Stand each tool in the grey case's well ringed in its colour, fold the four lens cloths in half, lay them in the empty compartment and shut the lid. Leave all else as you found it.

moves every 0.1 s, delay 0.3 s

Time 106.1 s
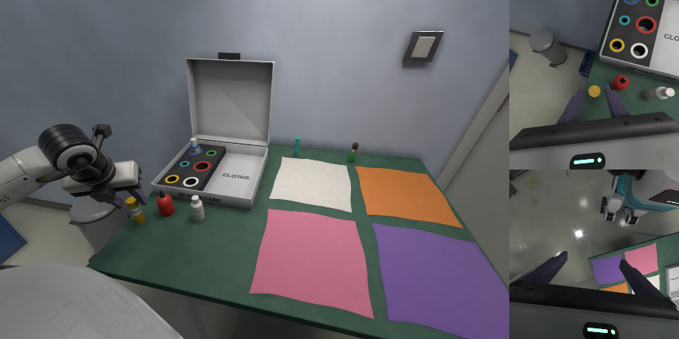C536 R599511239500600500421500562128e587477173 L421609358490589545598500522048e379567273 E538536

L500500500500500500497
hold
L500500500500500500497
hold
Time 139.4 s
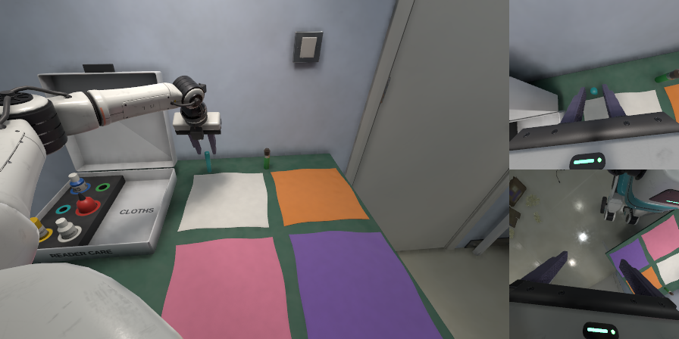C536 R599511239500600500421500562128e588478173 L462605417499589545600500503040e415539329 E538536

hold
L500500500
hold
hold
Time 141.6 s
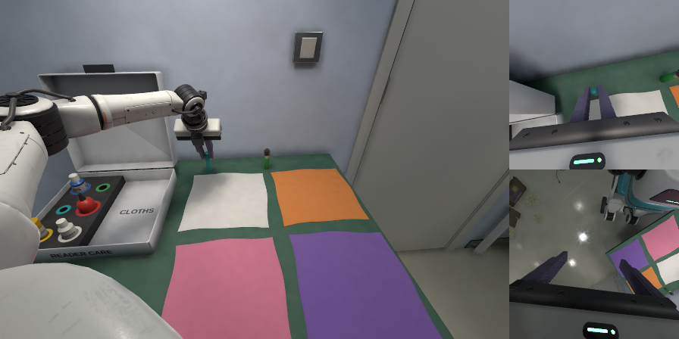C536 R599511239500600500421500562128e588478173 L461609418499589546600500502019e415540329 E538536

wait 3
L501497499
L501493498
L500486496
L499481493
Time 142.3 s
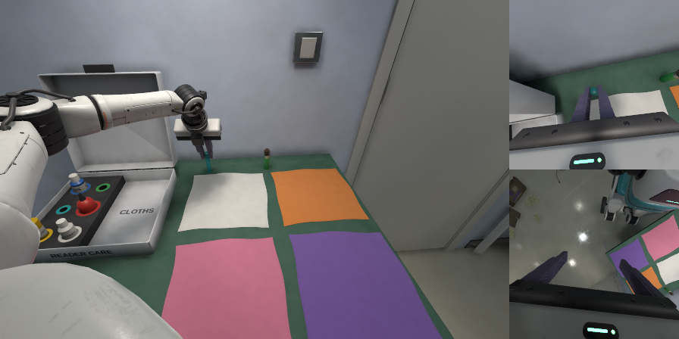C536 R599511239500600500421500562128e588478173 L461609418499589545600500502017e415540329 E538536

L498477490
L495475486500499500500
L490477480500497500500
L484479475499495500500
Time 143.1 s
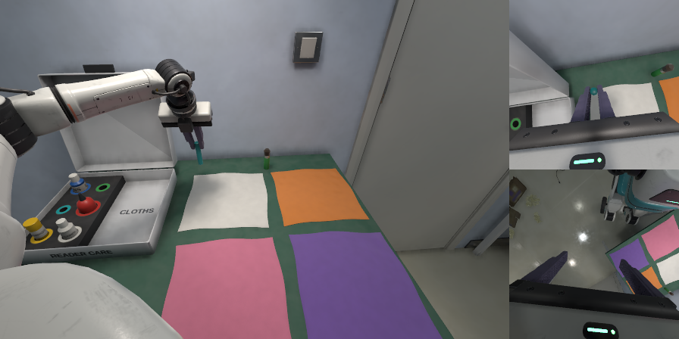C536 R599511239500600500421500562128e588478173 L456593406497589545600500508017e406538323 E538536

L474485469499493500500
L472487471499493500500
L467491475499494500500
L463495479499494500500e484515476
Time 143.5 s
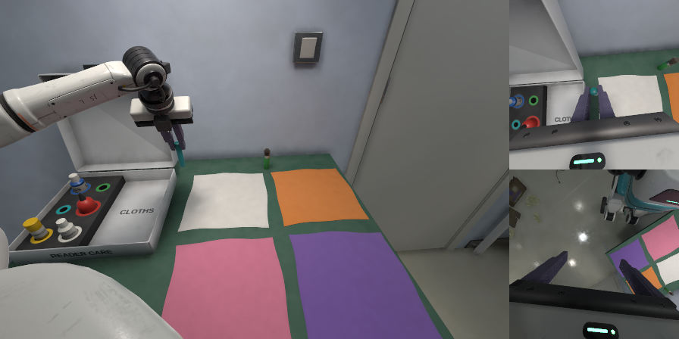C536 R599511239500600500421500562128e588478173 L445585391493589545599500517017e396541314 E538536

L460498483499494500500e485517476
L459500485499495501500
L458501486500495501500
L458501486500494500500
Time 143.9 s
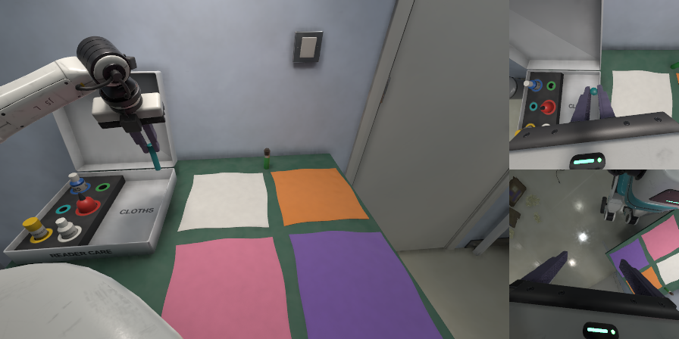C536 R599511239500600500421500562128e588477173 L430581381489589544597499526017e387545304 E538536

L457500485499494500500
L457500485499494500500e493514477
L458500486500494501500
L458500486500494501500
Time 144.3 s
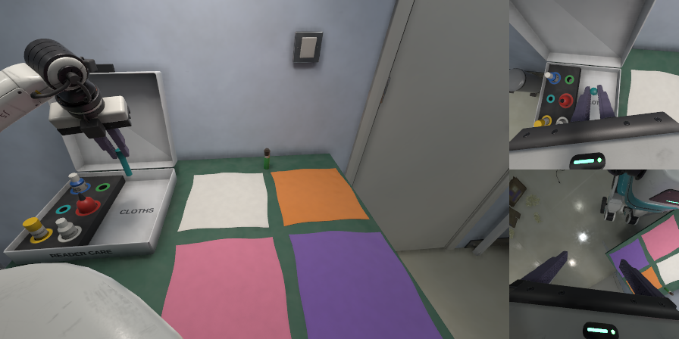C536 R599511239500600500421500562128e588478173 L412581375485589543594499534017e382551292 E538536

L458500486500494501500
L459500486500495500500e494500476
L461502487500495500500
L463504488500495500500
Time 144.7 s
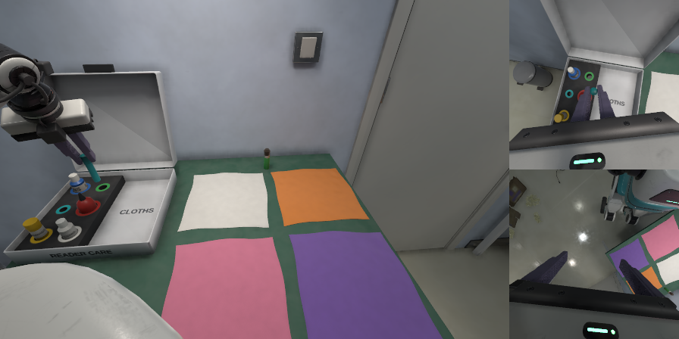C536 R599511239500600500421500562128e588478173 L393581368481589541591500542017e378556282 E538536

L469508492
L475512495500498501500
L481515497
L486517498
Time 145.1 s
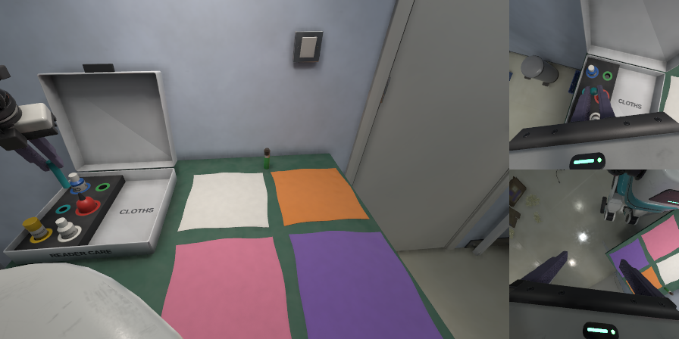C536 R599511239500600500421500562128e588478173 L377582363479589540588499548017e376557272 E538536

L491518499e501507493
L495519500e502509495
L498517500e501506495
L500515500
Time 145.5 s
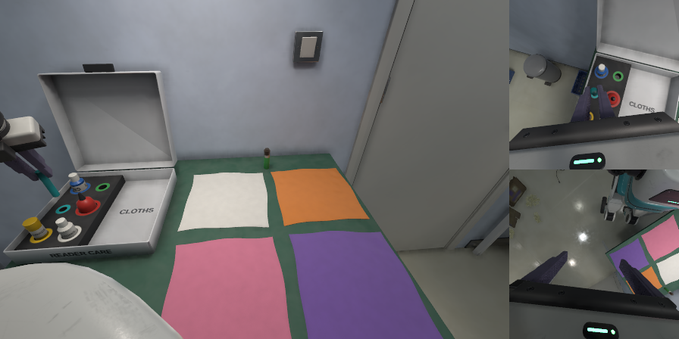C536 R599511239500600500421500562128e588478173 L369589362478589539587500549017e376558267 E538536

L500511500
L500506500
hold
hold
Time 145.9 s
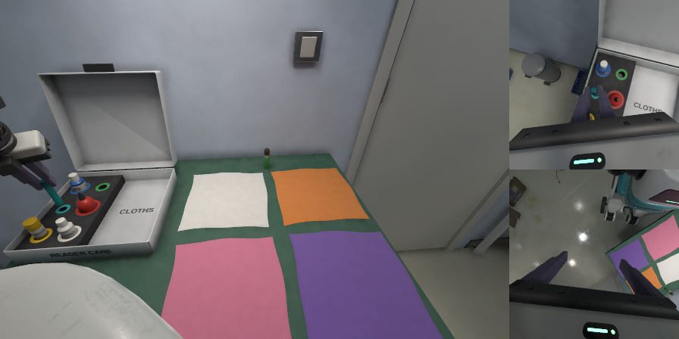C536 R599511239500600500421500562128e588478173 L368596362478589540587500549017e377561265 E538536

L500500500
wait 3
L500501500
L500503500
L500505500
L500507500
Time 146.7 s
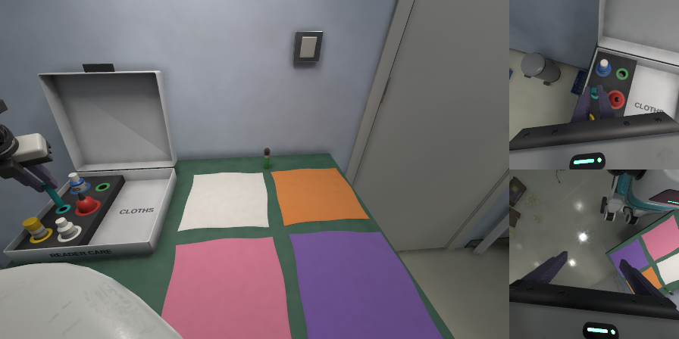C536 R599511239500600500421500562128e588478173 L368597362478589540587500549017e377561264 E538536

L500509500
L500510500
L500510500
L500510499
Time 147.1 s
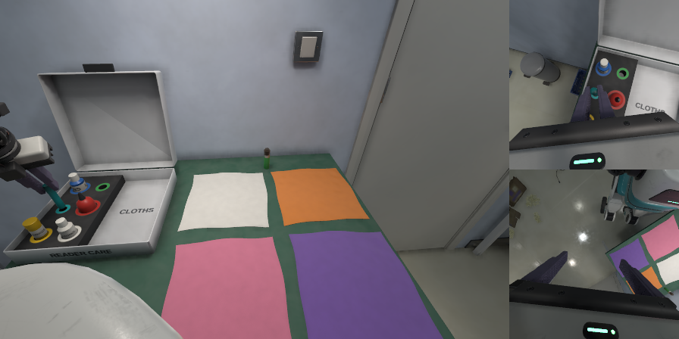C536 R599511239500600500421500562128e588478173 L368600362478589540587500549017e377561263 E538536

L500510499e502506498
L500509500
L500508501
L500506500
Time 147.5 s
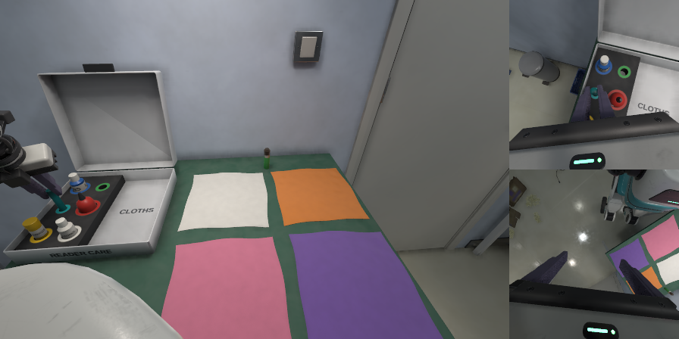C536 R599511239500600500421500562128e588478173 L368604362478589540587500549017e377562262 E538536

L500503500
L500501500
hold
hold
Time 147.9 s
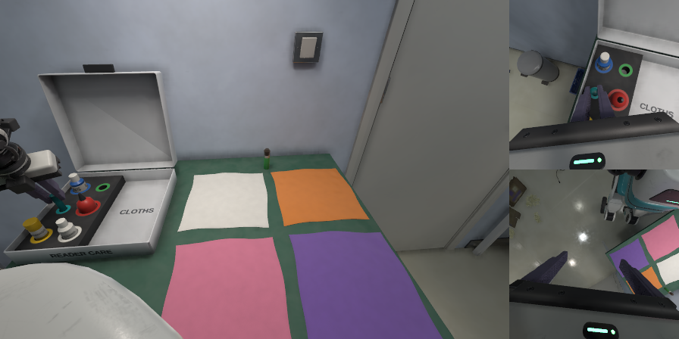C536 R599511239500600500421500562128e588478173 L368608362478589540587500549017e377564262 E538536

L500500500500500500523
hold
hold
hold
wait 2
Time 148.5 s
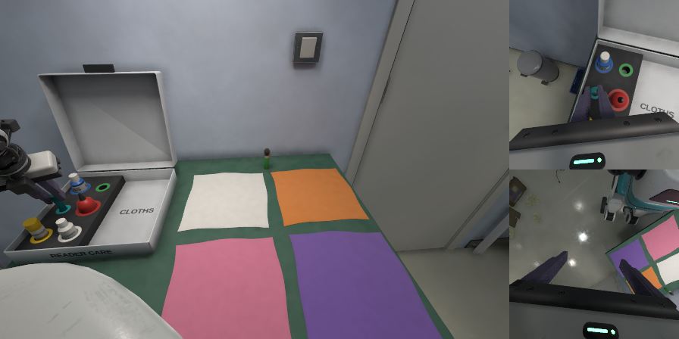C536 R599511239500600500421500562128e588478173 L368608362478589540587500549025e377564262 E538536

hold
hold
L500497499
L501493499
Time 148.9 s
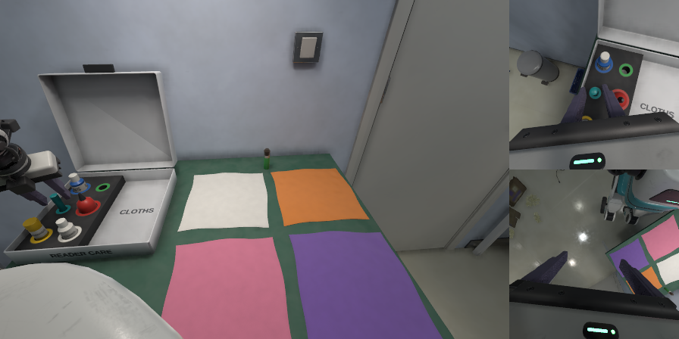C536 R599511239500600500421500562128e588478173 L368608362478589540587500549040e377564262 E538536

L501487498
L503481498
L507478498500501500500
L513479501500502500500e499496507
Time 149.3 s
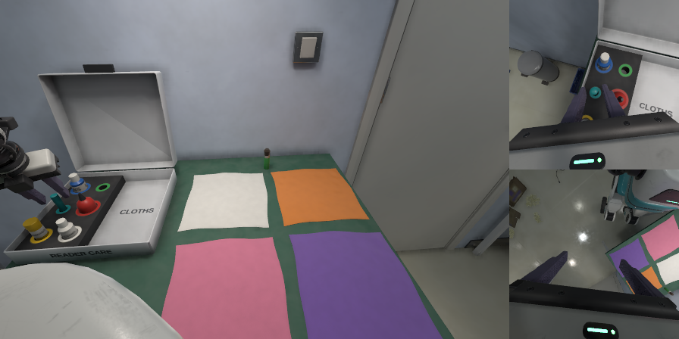C536 R599511239500600500421500562128e588478173 L368606361478589540587500549040e377564262 E538536

L523484505500504500500e500499511
L532490510500506500500e500497514
L540494514500507500500e500494518
L545497515499507500500e501494523
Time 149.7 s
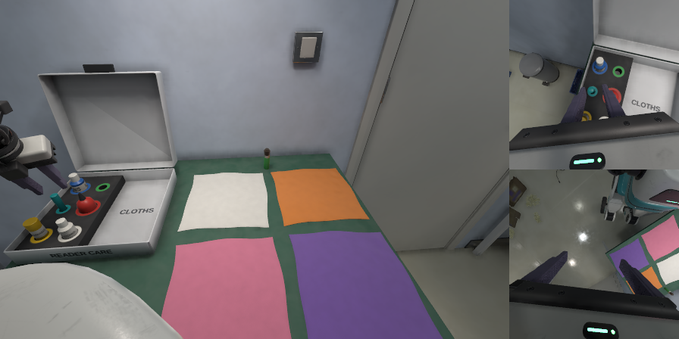C536 R599511239500600500421500562128e588478173 L372597361479589540588500547040e377561263 E538536

L547499516499508500500e502494525
L547498517500508499500e503492526
L547498516500508499500e504492526
L547498516500509500500e505491527
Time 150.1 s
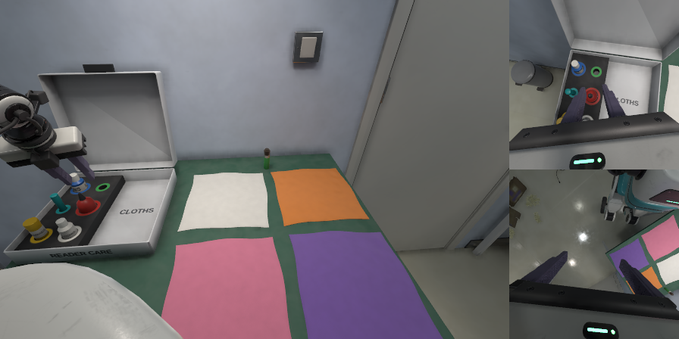C536 R599511239500600500421500562128e588478173 L390594367482589542593501538040e377559271 E538536

L547498516500509500500e507490529
L547498516500508499500
L547498516500508499500
L546498516500508500500
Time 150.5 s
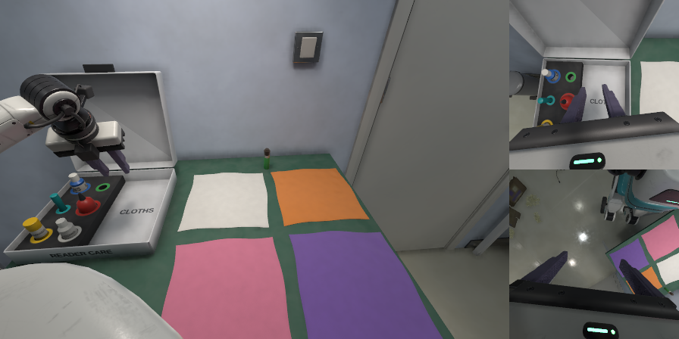C536 R599511239500600500421500562128e588478173 L411594374488589544597501525040e379555283 E538536

L546499517500508500500
L547499518501508499500
L547501519501508499500
L547502519500508500503
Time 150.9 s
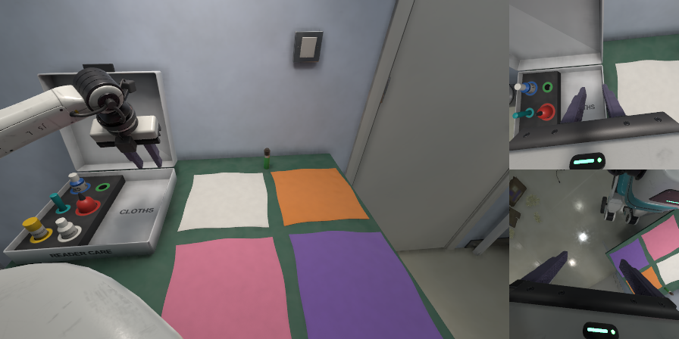C536 R599511239500600500421500562128e588478173 L432593381493589544599501514040e384549297 E538536

L547503520500508500500
L546504522500508499500
L546505522501507499500e532485527
L547504522501507500500
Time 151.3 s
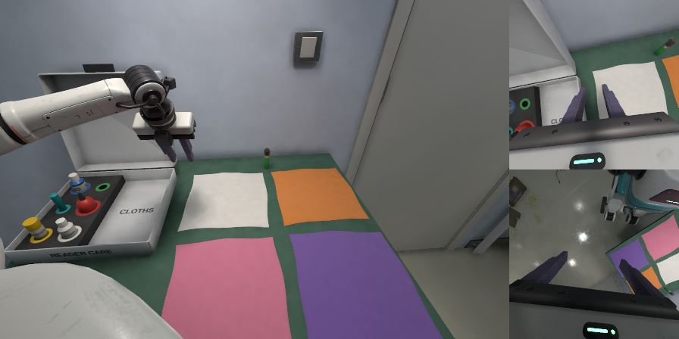C536 R599511239500600500421500562128e588478173 L452593389499589545600501502040e393542311 E538536

L546503522501507500500
L546505521500508500500
L546504521500508499500
L547504521501507499503
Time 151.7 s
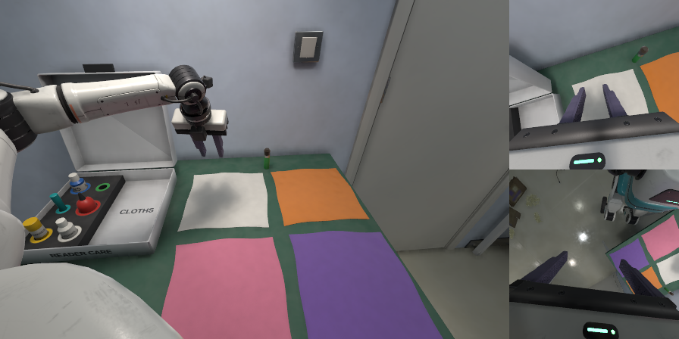C536 R599511239500600500421500562128e588478173 L473595399504589545600500491043e407536324 E538536

L547505522501507500500
L546505522501507500500
L541506519500507499500
L535507517500506499500
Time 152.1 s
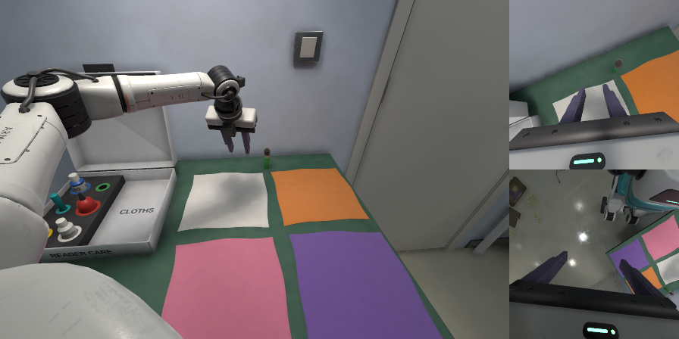C536 R599511239500600500421500562128e588478173 L494598408509589544598500480043e425534333 E538536

L525510514501504500500
L516514510501502500500
L507516507
L502517505e505506500
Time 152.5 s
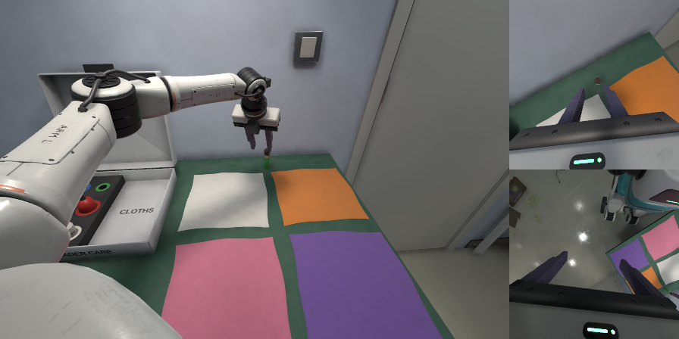C536 R599511239500600500421500562128e588478173 L511601416513590543596500471046e444535337 E538536

L501518503e504505500
L501518503
L501517503
L501514503
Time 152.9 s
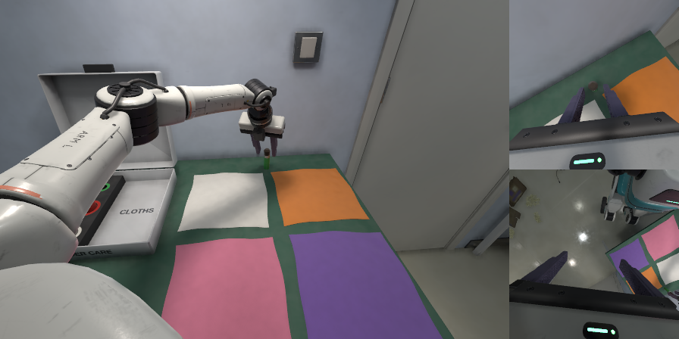C536 R599511239500600500421500562128e588478173 L514608419514589543595500470046e451539338 E538536

L501509502
L500506501
hold
hold
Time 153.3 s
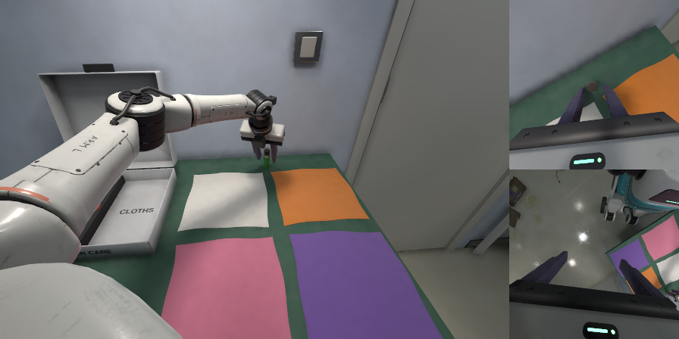C536 R599511239500600500421500562128e588478173 L514615420514589543595500470046e453541338 E538536

hold
L499500501500501500497
hold
hold
hold
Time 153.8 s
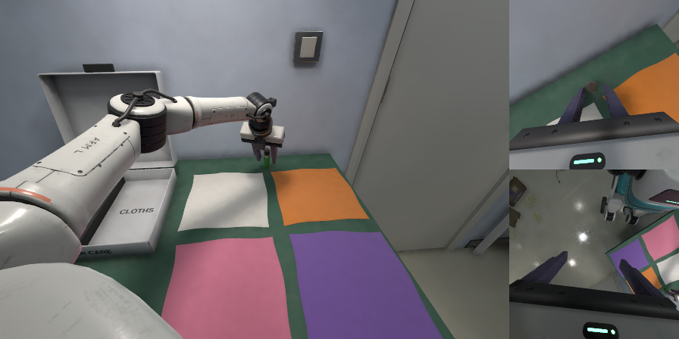C536 R599511239500600500421500562128e588478173 L514616421514589543595500470046e454542338 E538536

L500500500500500500497
hold
L500500500500500500497
hold
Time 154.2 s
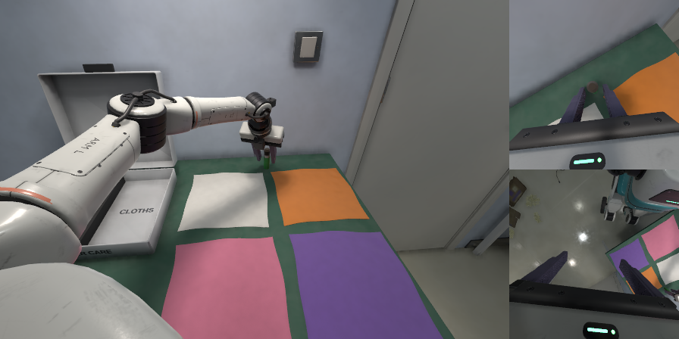C536 R599511239500600500421500562128e588478173 L514616421514589543595500469043e453542338 E538536

L500500500500500500497
hold
L500500500500500500497
hold
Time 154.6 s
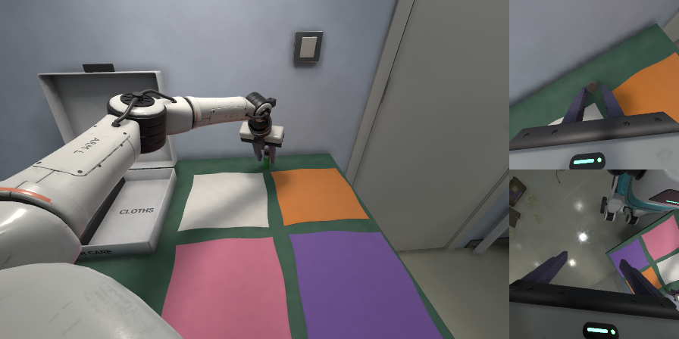C536 R599511239500600500421500562128e588478173 L514616421514589543595500469037e453542338 E538536

L500500500500500500497
hold
L500500500500500500497
hold
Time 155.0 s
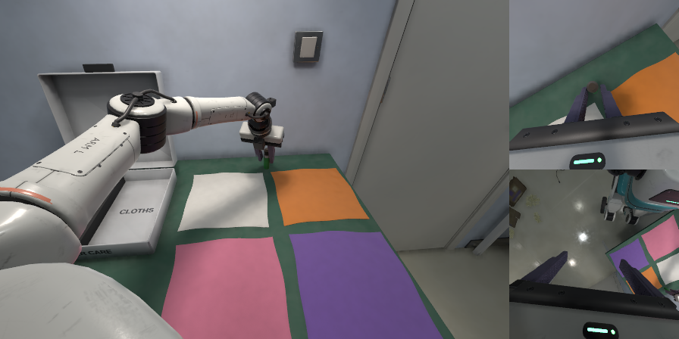C536 R599511239500600500421500562128e588478173 L514616421514589543595500469031e453542338 E538536

L500500500500500500497
hold
L500500500500500500497
hold
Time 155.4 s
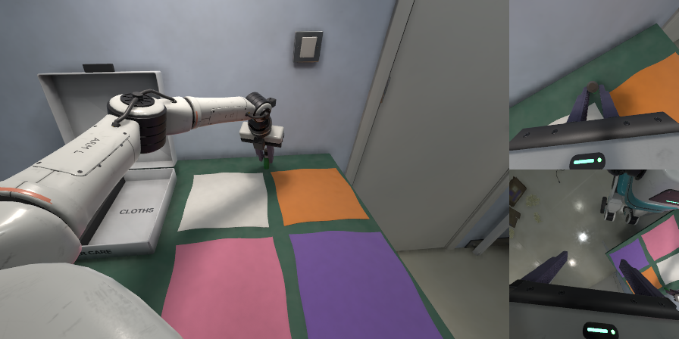C536 R599511239500600500421500562128e588478173 L514616421514589543595500469025e453542338 E538536

L500500500500500500497
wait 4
L500497499
L499493498
L499486496
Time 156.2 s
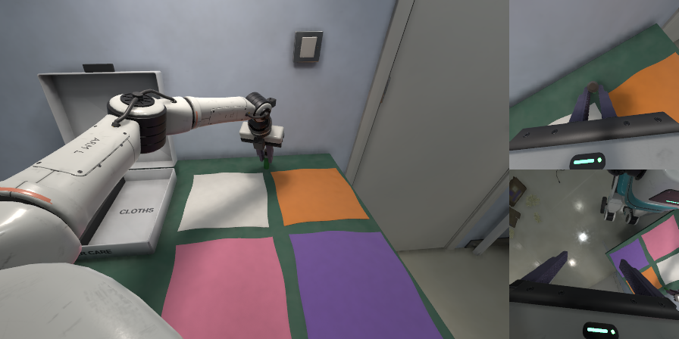C536 R599511239500600500421500562128e588478173 L514616421514589543595500469021e453542338 E538536

L497481494500499500500
L493478491
L488477489500498500500
L479481487500496500500
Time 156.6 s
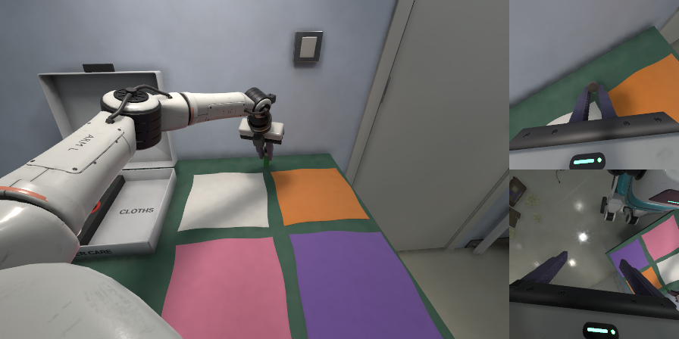C536 R599511239500600500421500562128e588478173 L514611419514589543595500469021e452541338 E538536

L470486484500495500500
L462490482499493500500
L458492481499492500500
L456494481500492500500
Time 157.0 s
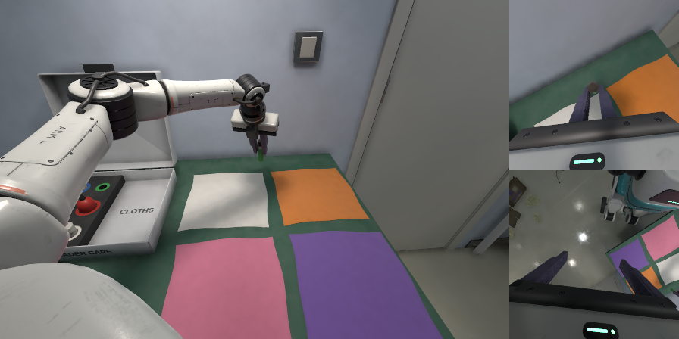C536 R599511239500600500421500562128e587478173 L506602414512589544597500474021e442536337 E538536

L456494481500492501500e462498485
L456493481499492501500
L457493480499492500500
L456493480499491500500
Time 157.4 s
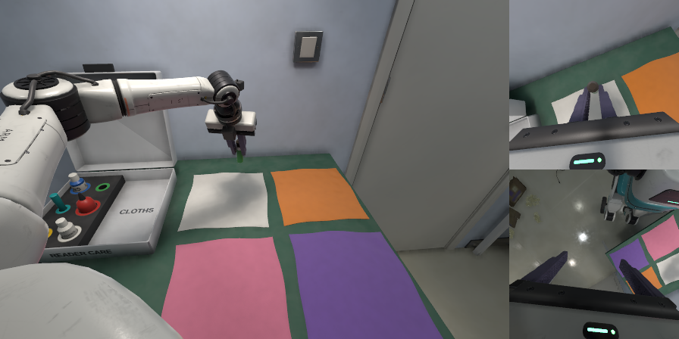C536 R599511239500600500421500562128e588478173 L488599406507589546599500485021e424534333 E538536

L456493481499491500500
L457493481499492500500
L457493481500492501500
L456494482500492501500
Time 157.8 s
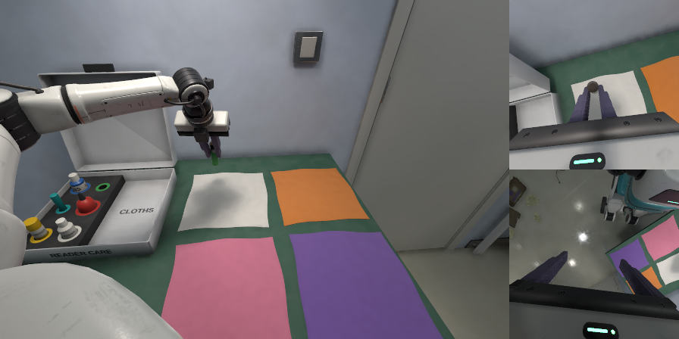C536 R599511239500600500421500562128e588478173 L469596397502589546600499498021e408536324 E538536

L455495485499492500500
L453496489499492500500
L452498492500492500500
L450500495500492501500
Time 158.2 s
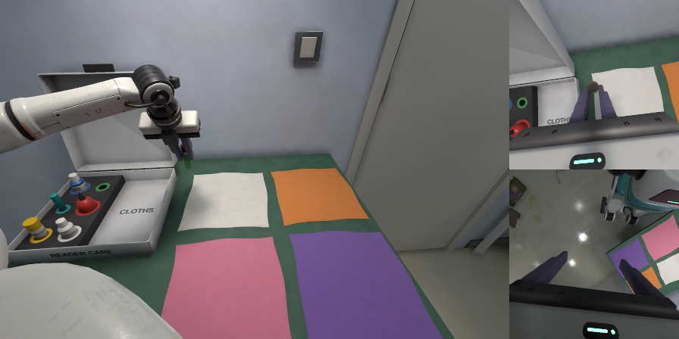C536 R599511239500600500421500562128e588478173 L449593389496589546600500510021e395541314 E538536

L450501497500492501500e488514479
L450502497499492500500
L449501497500492500500
L449501497500492501500
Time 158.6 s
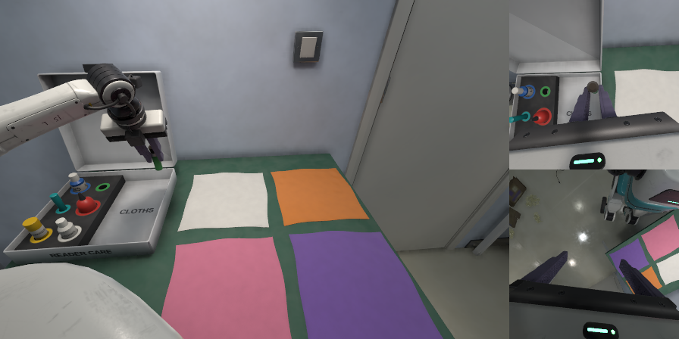C536 R599511239500600500421500562128e588478173 L428592386490589545598500522021e386546302 E538536

L450501498500492501500
L452503498500493500500e495509485
L455506497500494500500e496510486
L462510498500495501500e497507489
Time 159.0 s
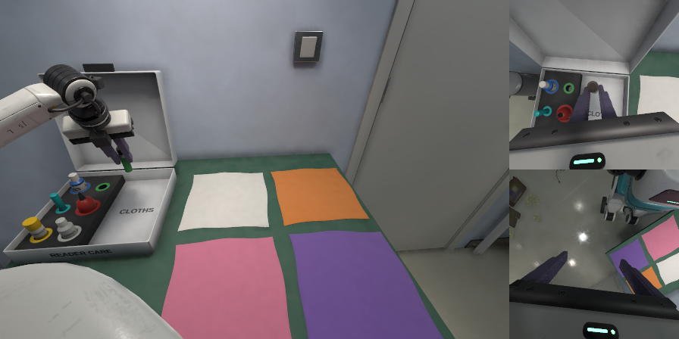C536 R599511239500600500421500562128e588478173 L406592385485589543594500533021e382551293 E538536

L471514498500497501500
L482516499
L490515499
L496513500
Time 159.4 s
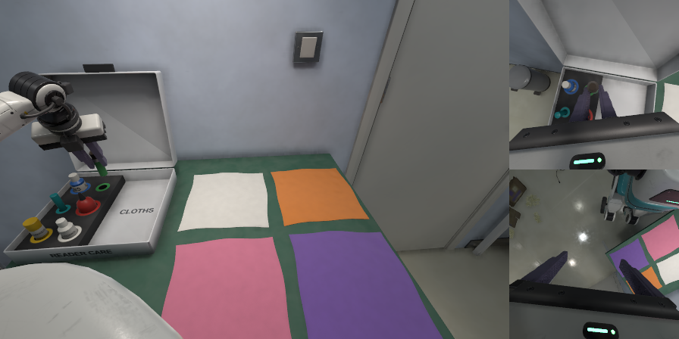C536 R599511239500600500421500562128e588478173 L388596384482589541591500541021e380555287 E538536

L499511500
L500508500
L500505500
hold
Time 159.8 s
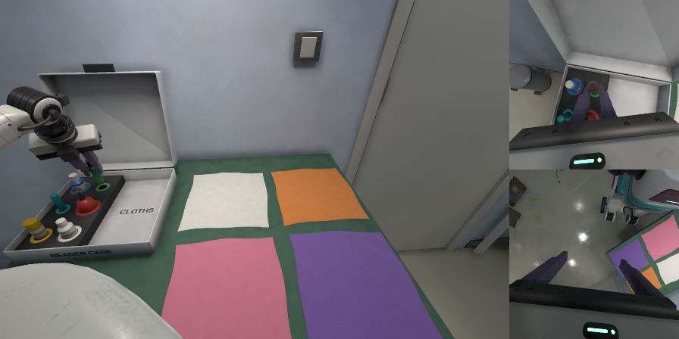C536 R599511239500600500421500562128e588478173 L384602384482589541591500541021e379556284 E538536

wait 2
L500500500
L500501500
L500503500
L500505499
L500507499
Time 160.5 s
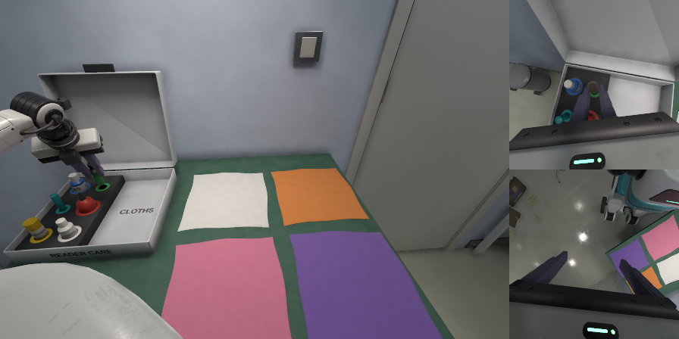C536 R599511239500600500421500562128e588478173 L384604384481589541591500541021e379556284 E538536

L500509500
L500510500
L500510500e501505500
L500510500e501505500
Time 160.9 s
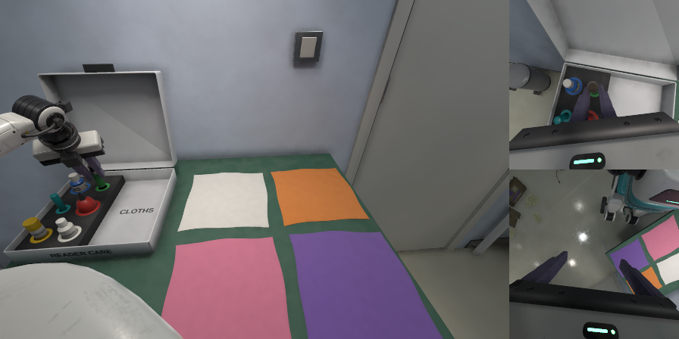C536 R599511239500600500421500562128e588478173 L384606384481589541591500541021e379556283 E538536

L501510500
L500509500
L500507500
L500505500
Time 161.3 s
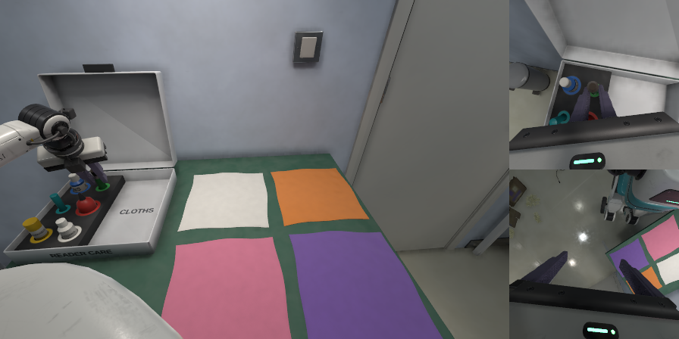C536 R599511239500600500421500562128e588478173 L384611384481589541591500541021e379557283 E538536

L500504500
hold
hold
hold
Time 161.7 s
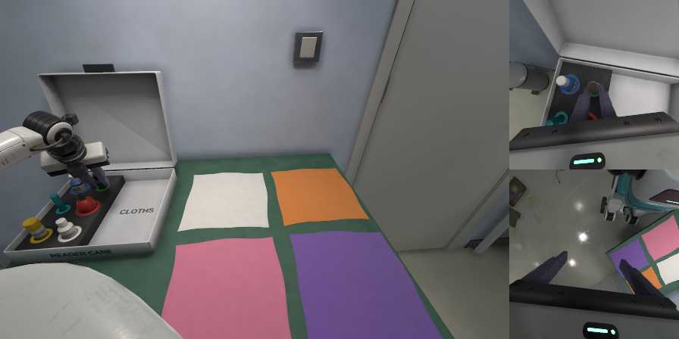C536 R599511239500600500421500562128e588478173 L384614384481589541591500541021e379557283 E538536

L501499500500500500520
hold
L500500500
hold
hold
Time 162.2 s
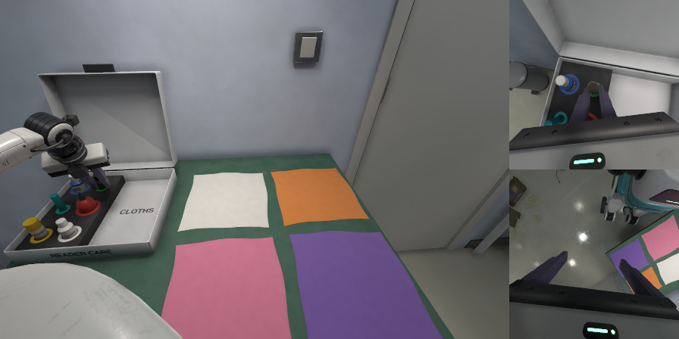C536 R599511239500600500421500562128e588478173 L384614384481589541591500541021e379557283 E538536

hold
hold
hold
hold
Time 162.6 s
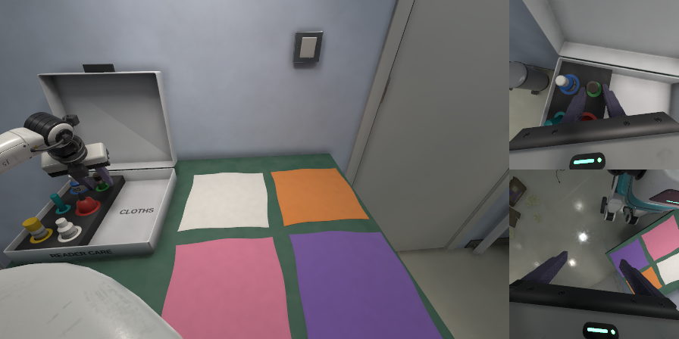C536 R599511239500600500421500562128e588478173 L384615384481589541591500541041e379557283 E538536

hold
hold
L500497500
L501493499
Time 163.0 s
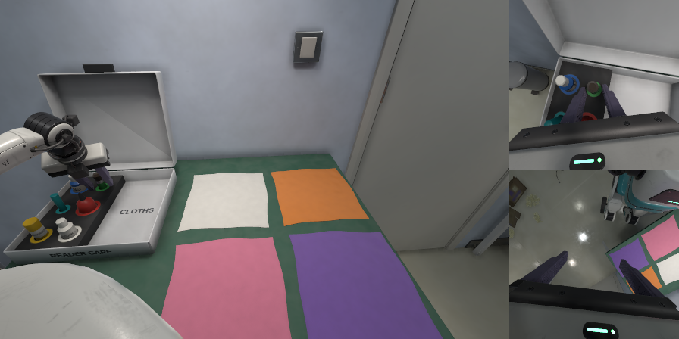C536 R599511239500600500421500562128e588478173 L384615384481589541591500541041e379557283 E538536

L501487498
L501481496
L502476496
L503473496e500500500
